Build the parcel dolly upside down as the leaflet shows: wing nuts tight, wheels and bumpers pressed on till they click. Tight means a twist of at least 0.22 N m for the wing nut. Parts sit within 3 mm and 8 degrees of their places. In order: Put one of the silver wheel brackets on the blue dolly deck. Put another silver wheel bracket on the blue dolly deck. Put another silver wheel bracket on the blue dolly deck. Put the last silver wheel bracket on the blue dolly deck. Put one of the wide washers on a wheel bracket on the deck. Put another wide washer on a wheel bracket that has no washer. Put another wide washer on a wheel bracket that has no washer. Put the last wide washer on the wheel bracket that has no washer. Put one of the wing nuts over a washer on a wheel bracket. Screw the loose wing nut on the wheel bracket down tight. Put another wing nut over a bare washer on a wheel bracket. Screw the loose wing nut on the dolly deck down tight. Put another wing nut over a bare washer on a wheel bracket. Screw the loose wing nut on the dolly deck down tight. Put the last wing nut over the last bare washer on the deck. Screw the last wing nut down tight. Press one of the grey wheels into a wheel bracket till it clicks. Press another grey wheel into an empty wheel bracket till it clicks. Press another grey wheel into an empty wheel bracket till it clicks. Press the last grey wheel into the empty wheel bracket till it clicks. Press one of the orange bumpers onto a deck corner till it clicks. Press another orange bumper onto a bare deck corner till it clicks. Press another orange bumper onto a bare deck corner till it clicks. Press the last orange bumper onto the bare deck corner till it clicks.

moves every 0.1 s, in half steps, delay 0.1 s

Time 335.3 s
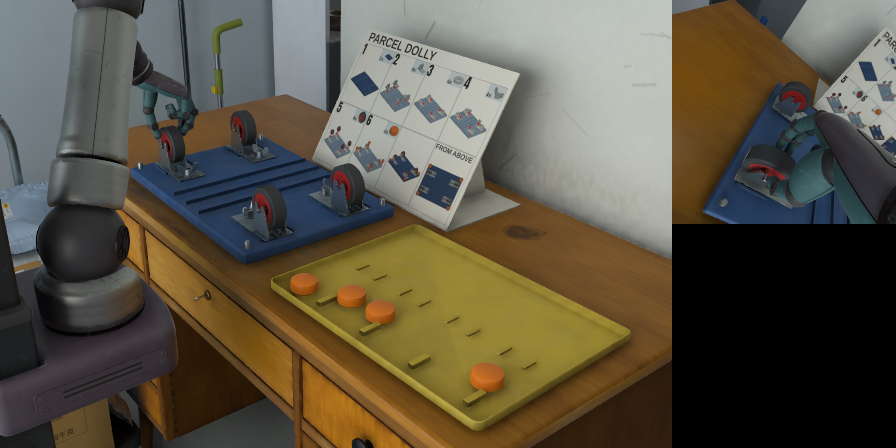C526 R416640643500600501582500558036t515521624i524573626m506572625r490540564l479539559e420555545

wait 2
R503476494
R506452487500502500500
R521428464498508500500e509476461
R534418440496514497500t500494500i500505500m500506500e510468441
R552424414496520497500t500493500i500507500m500507500e510462427
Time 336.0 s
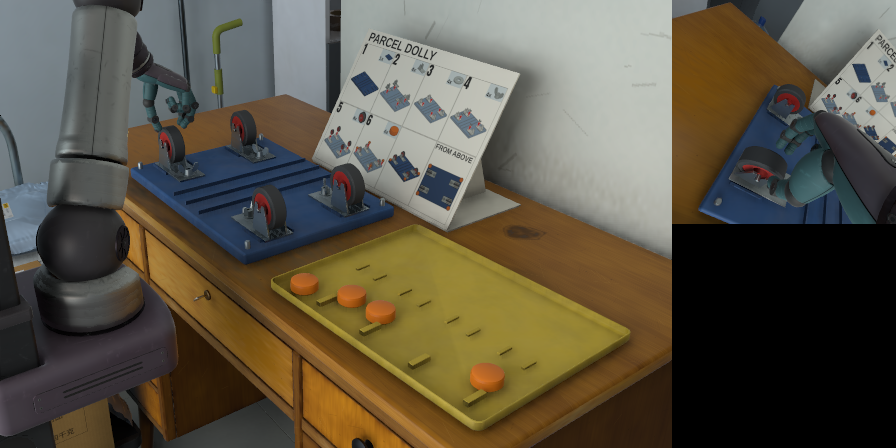C526 R417635641500600500582500557036t515522624i524573626m506572625r490540566l479539560e420553542

R562436397494526497500i500505500
R568452386492528497500
R571466380492530497500
R573476379492530497500
R575482377490530497500
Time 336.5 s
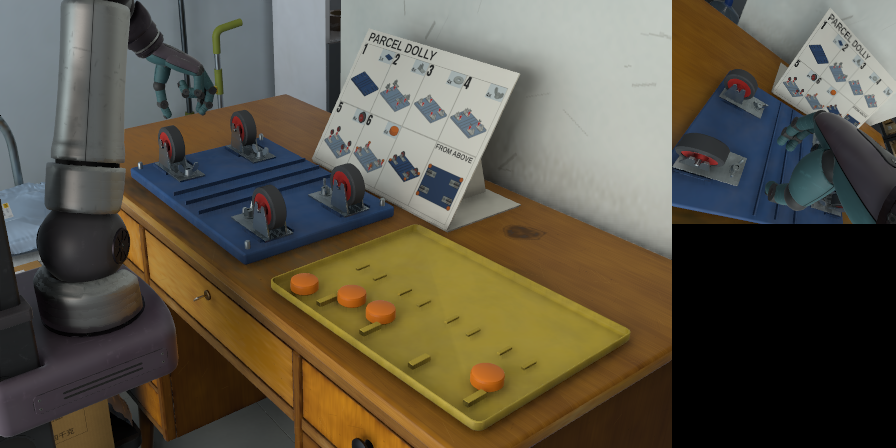C526 R429623622502600497591500542049t515515624i524579626m506579626r490540566l479539560e422545526

R577488375490530497500
R577492375490532497500
R577496375490532497500
R575498375492532499500
R575500375492530499500
